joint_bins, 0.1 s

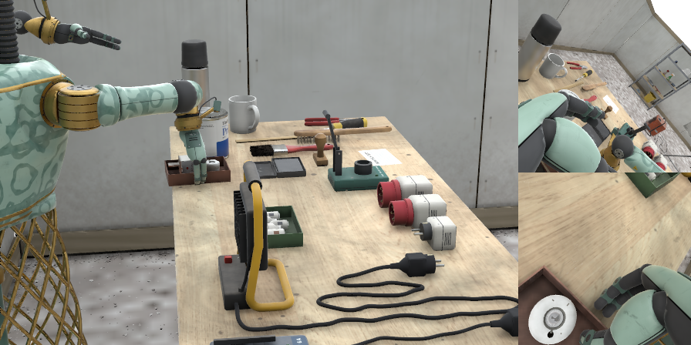R joints 87 18 79 65 88 91 -1, 462 -126 26, 30 27 -92, -58 -71 -40, 26, tips 13 20 104, 18 58 105, 4 59 105. L joints 144 75 59 129 117 25 -83, 370 80 342, -1 -99 -11, -95 -3 32, 81, tips 13 10 103, 18 -89 104, 3 -89 105. Torso joints 748. Camera -959 -1463 718, 73 59 -33, 63 -78 -2

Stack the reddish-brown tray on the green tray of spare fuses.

128 128 128 127 128 128 128 65 128 131 127 128 126 127 128 128 128 128 128 128 128 128 128 128 255 128 128 128 128 128 128 128 128 128 128
